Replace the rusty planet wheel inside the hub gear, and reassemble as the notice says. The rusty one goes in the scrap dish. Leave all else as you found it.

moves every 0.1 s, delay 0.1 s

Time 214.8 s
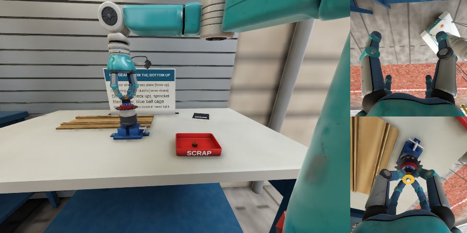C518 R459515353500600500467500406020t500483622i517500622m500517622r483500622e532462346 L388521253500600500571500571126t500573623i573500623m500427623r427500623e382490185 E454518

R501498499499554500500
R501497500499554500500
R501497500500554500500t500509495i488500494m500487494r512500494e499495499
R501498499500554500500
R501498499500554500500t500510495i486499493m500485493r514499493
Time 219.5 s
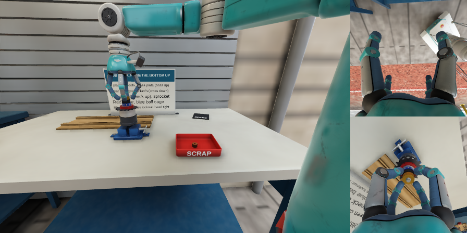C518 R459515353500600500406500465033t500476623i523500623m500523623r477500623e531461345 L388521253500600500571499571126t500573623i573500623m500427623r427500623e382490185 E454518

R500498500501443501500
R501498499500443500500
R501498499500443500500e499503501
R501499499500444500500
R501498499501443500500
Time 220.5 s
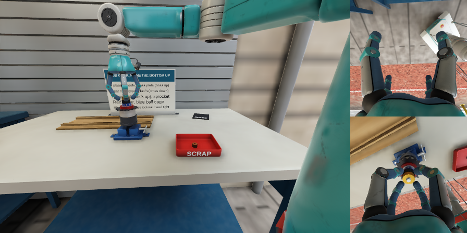C518 R459515354500600500543500410033t500476623i523500623m500523623r477500623e531463346 L388521253500600500571499571126t500573623i573500623m500427623r427500623e382490185 E454518

hold
hold
hold
R501499500
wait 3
Rt500504501i496500501m500496501r505500500
hold
R500498499500501501500t500504500i495500500m500495500r506500500
Ri498500499m500498499r502500499
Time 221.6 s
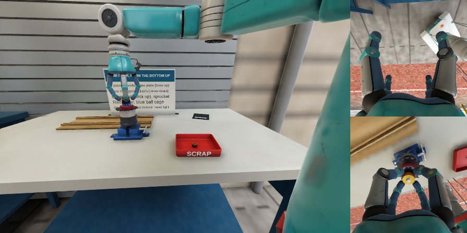C518 R459516354500600500543500410029t500479623i521500624m500521624r480500623e531463346 L388521253500600500571500571126t500573623i573500623m500427623r427500623e382490185 E454518

R501498499500502500500t500505498i492500497m500493497r507500497
R501498499500506500500t500509496i487500494m500487494r513500494
R501498499500517500500t500513494i481500491m500482491r518500491
R501498499500528500500
R501498499500541500500i483500491e500495499
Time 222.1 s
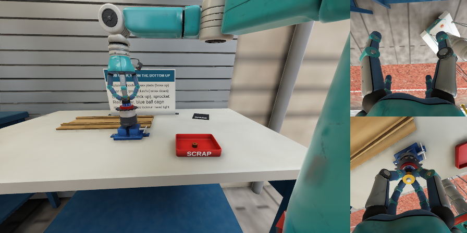C518 R459516354500600500531500405020t500483622i517500623m500517622r483500622e532463346 L388521253500600500571500571126t500573623i573500623m500427623r427500623e382490185 E454518

R501498499500549500500
R501498499500553500500
R500498499500553500500
R500498499500554500500
R500498499500554500500e499495499
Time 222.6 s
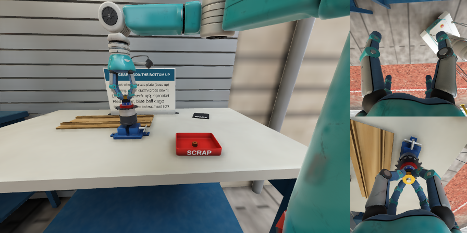C518 R459515354500600500447500415020t500483622i517500622m500517622r484500622e532461346 L388520253500600500571499571126t500573623i573500623m500427623r427500623e382489185 E454518

R500498499499554500500
R500498499499554500500
R500498499500554500500t500510495i485500492m500486493r515500492
R500498499500554500500i484500492m500485493r516500492e500495499
R500498499500553500500m500484492r517500491
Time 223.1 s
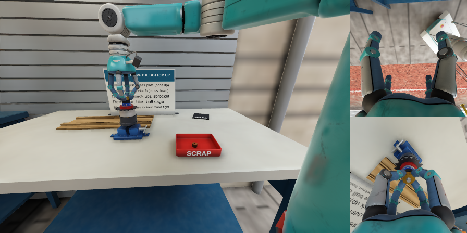C518 R459515354500600500400500498020t500483622i517500622m500517622r484500622e531460345 L388520253500600500571500571126t500573623i573500623m500427623r427500623e382490185 E454518

R500498499500553500500t500511495
R500498499500554500500e500496499
R500498499499554500500
R500498499500553500500
R500498499500553500500e500493498
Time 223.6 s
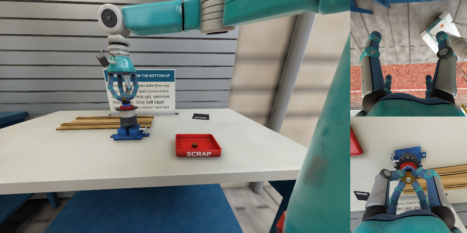C518 R459516354500600500443500582020t500483623i517500622m500517622r483500622e531458345 L388521253500600500571500571126t500573623i573500623m500427623r427500623e382490185 E454518

R500498499500554500500
R500498499500554500500
R500498499500554500500
R500498499500554500500e500494498
R500498499500554500500
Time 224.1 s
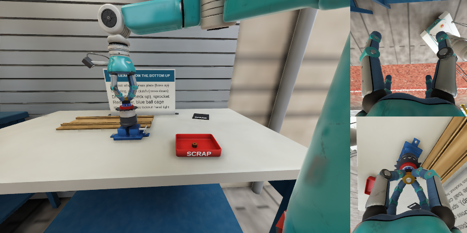C518 R459516354500600500538500593020t500483622i517500622m500517622r483500622e531456344 L388521253500600500571500571126t500573623i573500623m500427623r427500623e382490185 E454518

R500498499500554500500
R500498499500554500500
R500498499500550500500e499494498
R500498499500532500500
hold
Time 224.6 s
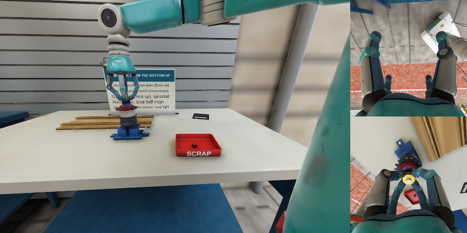C518 R459516353500600500598500521020t500484622i517500622m500517622r484500622e530453343 L388521253500600500571500571126t500573623i573500623m500427623r427500623e382490185 E454518

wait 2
Rt500505497i491500496m500491496r509500496
Rt500499500i499500500m500499500r501500500
R500498499500498500500t500498500i501500500m500501500r499500500
R500498499500492500500t500497500i503500500m500502500r497500500
R501499499500474501500t500497500i503500500m500503500r496500500
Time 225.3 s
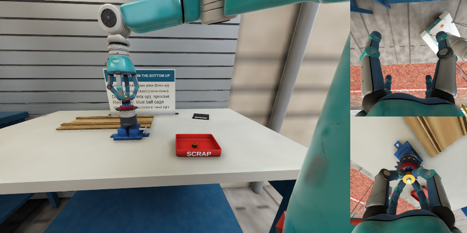C518 R459516354500600500599500512023t500482623i518500623m500519623r482500623e530453343 L388521253500600500571500571126t500573623i573500623m500427623r427500623e382490185 E454518

R501499500501455501500t500497500i503500499m500503499
R501499500501446500500r498500500e500504501
R501499499500444500500t500498500i502500500m500502500r498500500
R501498499500443500500r498500500
R502499500501443500500
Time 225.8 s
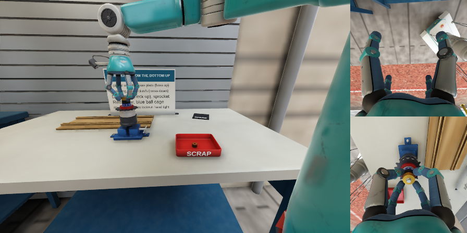C518 R459516353500600500563500578030t500478623i522500622m500522622r479500623e531455344 L388521253500600500571499571126t500573623i573500623m500427623r427500623e382490185 E454518

R501499500501443500500e499504501
R500499499500443500500t500499500i501500500m500501500
R500498499500444500500
R501499500500444500500e500504501
R501498500500444500500
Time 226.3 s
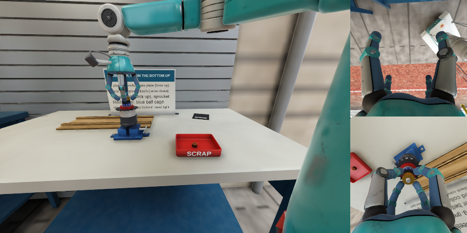C518 R459516354500600500464500593033t500477623i523500623m500523623r477500623e531458345 L388521253500600500571499571126t500573623i573500623m500427623r427500623e382490185 E454518

R501498499500443500500
R501499499500444500500e501502500
R501499499500444501500
R501498499501443501500
R501498499501443500500
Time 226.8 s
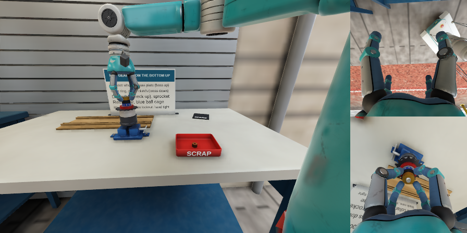C518 R459515353500600500401500516033t500477623i523500623m500523623r477500623e531459345 L388521253500600500571499571126t500573623i573500623m500427623r427500623e382490185 E454518

R500499500500444500500e499503500
R500499500500443500500
R501498499500443500500
R501498499500444500500
R501499499501444501500e500502501
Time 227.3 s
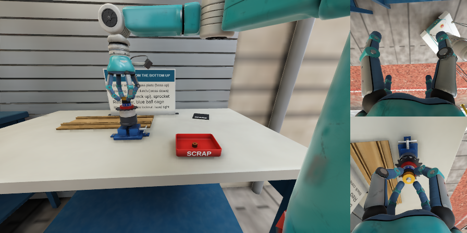C518 R459515354500600500437500422033t500477623i523500623m500523623r477500623e531462346 L388521253500600500571499571126t500573623i573500623m500427623r427500623e382490185 E454518

R501499499501447501500
R501498499500466500500
R501498500500487500500
hold
hold
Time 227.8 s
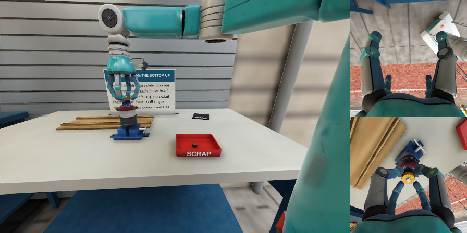C518 R459516354500600500504500400033t500477623i523500623m500523623r477500623e532463346 L388521253500600500571500571126t500573623i573500623m500427623r427500623e382490185 E454518

Rt500503500i497500500m500497500r504500500
R500499499500501500500t500509500i496500500m500496500r505500500
Rt500505500
R501499499500501500500t500504500i496500500m500496500r505500500
R501498499500502500500t500499500i496500500m500496500r505500500
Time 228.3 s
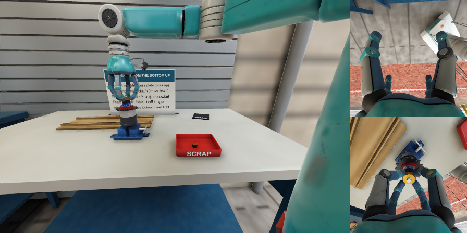C518 R459516354500600500503500400025t500482623i520500623m500520623r481500623e532463346 L388521253500600500571500571126t500573623i573500623m500427623r427500623e382490185 E454518

R501498499500506500500i496500500m500496500
R501498499500517500500t500501500i499500500m500499500r502500499
R501499499500528500500t500515493i481500490m500482490r520500489
R501499500500541500500t500526483i466500474m500467475r535500473e499494499
R501499499500550500500t500532475i459500462m500460463r542500460
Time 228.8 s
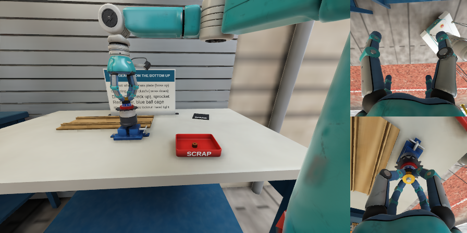C518 R459516354500600500471500404020t500483623i517500623m500517622r484500623e532463346 L388521253500600500571500571126t500573623i573500623m500427623r427500623e382490185 E454518

R501498499500554500500t500531476m500461465r540500461
R501497499499554500500t500530477i461500465m500462466r540500463
R501497499499554500500
R501497499500555500500e499494499
R501497499500555500500
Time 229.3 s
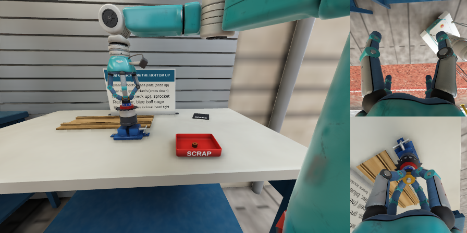C518 R459516354500600500404500471018t500484622i516500622m500516621r485500622e532461346 L388521253500600500571499571126t500573623i573500623m500427623r427500623e382490185 E454518

R500498499500555500500
R500497499499555500500
R500497498499555500500e498496499
R500498498500555500500
R500498498500555500500
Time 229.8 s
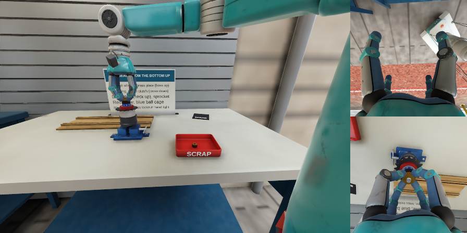C518 R459516354500600500425500566018t500484622i516500622m500516621r485500622e531460345 L388521253500600500571500571126t500573623i573500623m500427623r427500623e382490185 E454518

R500498499500556500500e499494498
R500498499500554500500
R500498499500549501500
R500498499500544501500
R500497499500539501500
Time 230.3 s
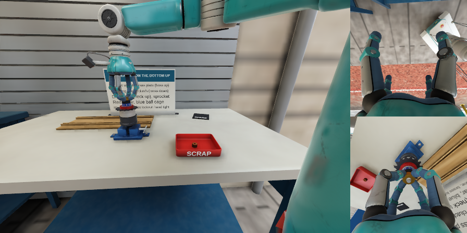C518 R459516354500600500510500599018t500484622i516500622m500516621r485500622e531457345 L388521253500600500571500571126t500573623i573500623m500427623r427500623e382490185 E454518

R500497499500533500500e499494498
R500498499500524500500
R500498499500515501500
R501498499500500500500
hold
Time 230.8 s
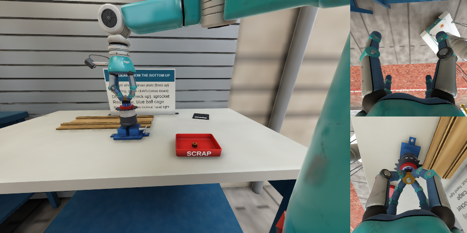C518 R459516353500600500550500587018t500484622i517500622m500516621r485500622e531455344 L388520253500600500571500571126t500573623i573500623m500427623r427500623e382490185 E454518

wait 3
Rt500528479i462499467m500463469r538499467
Rt500515491i478499487m500479488r522499487
R501497499t500499500i499500500m500499500r501500500
Rt500498500i501500500m500501500r499500500
R501497499t500498500i502500500m500502500r498500500
R501493499t500497499i503500499m500503499r497500499
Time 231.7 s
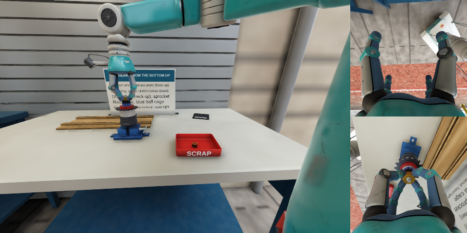C518 R459516353501600500546499589022t500482622i519500623m500518622r483500623e531455344 L388521253500600500571500571126t500573623i573500623m500427623r427500623e382490185 E454518

R500489499t500491500i508500500m500509500r490500500
R500485499t500488501i512500500m500513500r487500500
R501482499i510500501m500510501r489500501
R501475499
R502467499
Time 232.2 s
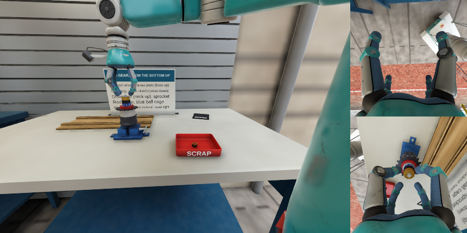C518 R459510353501600500547499588045t500471623i529500623m500529622r472500623e531453343 L388521253500600500571499571126t500573623i573500623m500427623r427500623e382490185 E454518

R505460496t500499500r498500500
R510459491m500501500e509479495
R517464485
R524471480
R528482476
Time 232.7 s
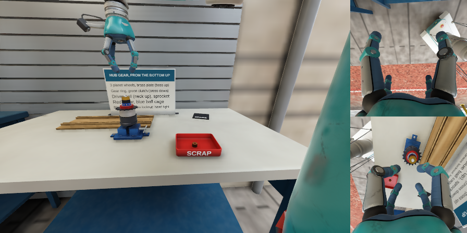C518 R463491350501600501547499588049t500469623i531500623m500531623r468500623e535443341 L388520253500600500571499571126t500573623i573500623m500427623r427500623e382490185 E454518

R528491475
R523496479
R516497485
R509499492
hold
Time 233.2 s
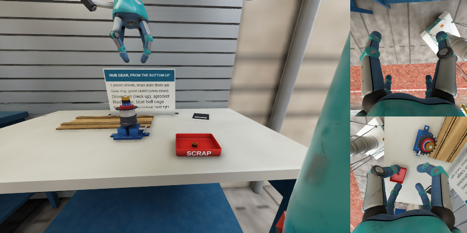C518 R475486339501600501547499588049t500469623i531500623m500532623r468500623e548440342 L388520253500600500571499571126t500573623i573500623m500427623r427500623e382490185 E454518

hold
hold
hold
hold
hold
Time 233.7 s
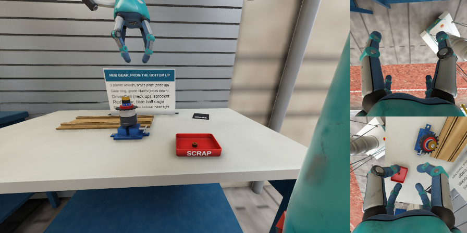C518 R476486339501600500547499588049t500469623i531500623m500532623r468500623e548440342 L388520253500600500571499571126t500573623i573500623m500427623r427500623e382490185 E454518

hold
hold
hold
hold
hold
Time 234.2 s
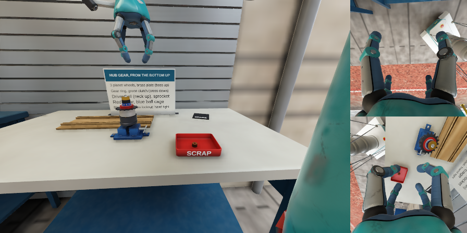C518 R476487339501600500547499588049t500469623i531500623m500532623r468500623e548440342 L388520253500600500571500571126t500573623i573500623m500427623r427500623e382490185 E454518

done
